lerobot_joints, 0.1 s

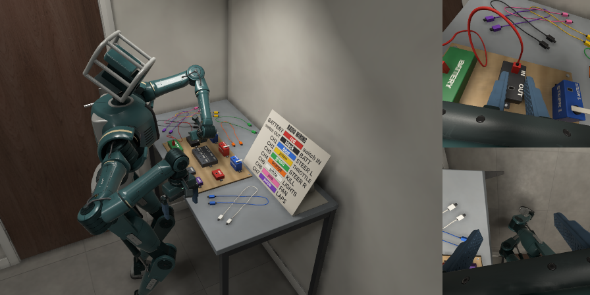R joints 114 102 -90 129 -78 111 -97, 260 -417 205, -1 1 -100, -81 -58 0, 110. L joints 103 21 -130 110 -77 108 -166, 323 252 75, -30 77 -56, 93 37 1, 25. Torso joints 394. Base. Camera 321 -1362 1109, 7 82 -57, 100 -9 -1
{"right_j1.pos": 113.5, "right_j2.pos": 102.2, "right_j3.pos": -89.5, "right_j4.pos": 129.1, "right_j5.pos": -78.1, "right_j6.pos": 111.3, "right_j7.pos": -96.5, "right_grip.pos": 100, "left_j1.pos": 102.7, "left_j2.pos": 21.2, "left_j3.pos": -130.0, "left_j4.pos": 109.5, "left_j5.pos": -76.5, "left_j6.pos": 107.7, "left_j7.pos": -166.3, "left_grip.pos": 22, "t1.pos": 393.9, "forward.pos": 0.0, "left.pos": 0.0, "turn_left.pos": 0.0}

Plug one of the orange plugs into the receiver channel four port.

{"right_j1.pos": 113.6, "right_j2.pos": 102.1, "right_j3.pos": -89.5, "right_j4.pos": 129.2, "right_j5.pos": -78.0, "right_j6.pos": 111.4, "right_j7.pos": -96.3, "right_grip.pos": 100, "left_j1.pos": 106.7, "left_j2.pos": 22.4, "left_j3.pos": -127.3, "left_j4.pos": 108.3, "left_j5.pos": -70.5, "left_j6.pos": 109.2, "left_j7.pos": -156.1, "left_grip.pos": 22, "t1.pos": 393.9, "forward.pos": -0.2, "left.pos": 0.0, "turn_left.pos": 0.0}
